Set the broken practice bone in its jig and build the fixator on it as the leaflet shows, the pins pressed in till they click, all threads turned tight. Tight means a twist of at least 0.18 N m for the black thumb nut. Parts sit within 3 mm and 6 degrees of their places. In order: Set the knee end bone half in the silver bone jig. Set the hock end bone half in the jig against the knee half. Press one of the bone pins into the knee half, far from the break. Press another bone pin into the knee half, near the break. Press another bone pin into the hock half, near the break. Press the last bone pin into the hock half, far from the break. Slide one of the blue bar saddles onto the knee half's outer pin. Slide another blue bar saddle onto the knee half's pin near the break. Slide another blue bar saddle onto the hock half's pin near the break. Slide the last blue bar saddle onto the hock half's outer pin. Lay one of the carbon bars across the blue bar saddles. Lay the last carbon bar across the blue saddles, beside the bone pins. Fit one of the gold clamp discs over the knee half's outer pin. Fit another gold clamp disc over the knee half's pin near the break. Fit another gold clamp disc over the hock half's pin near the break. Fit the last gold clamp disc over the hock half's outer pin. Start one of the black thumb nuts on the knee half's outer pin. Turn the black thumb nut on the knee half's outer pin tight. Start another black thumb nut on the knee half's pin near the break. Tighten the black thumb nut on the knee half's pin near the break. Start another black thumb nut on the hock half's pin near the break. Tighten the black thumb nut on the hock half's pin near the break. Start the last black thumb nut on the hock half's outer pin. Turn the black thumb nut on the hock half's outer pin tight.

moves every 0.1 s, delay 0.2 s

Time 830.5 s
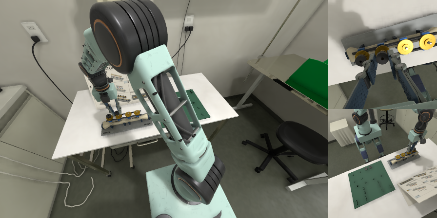C550 R429627352501600500597499526027e488516302

R500501500
R501503500500501500500
R501505500
R500505500
R500505500
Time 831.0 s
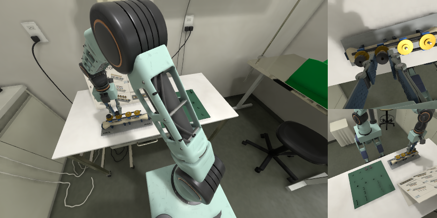C550 R430628353501600500597499525027e488516302

R500505500
R500505500
R500504500
R500500500
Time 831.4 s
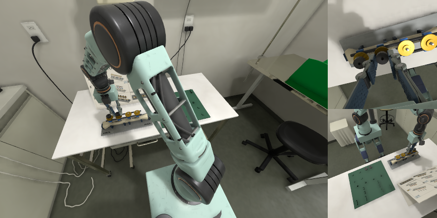C550 R430630353501600500597499525027e487517303

hold
hold
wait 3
R500500500500521500500
R500501500500542500500
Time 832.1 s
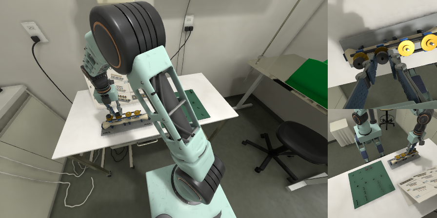C550 R430630353501600500597499525027e487517303

R500501500500549500500
R500501500501550500500
R500501500501550500500
R500501500501550501500
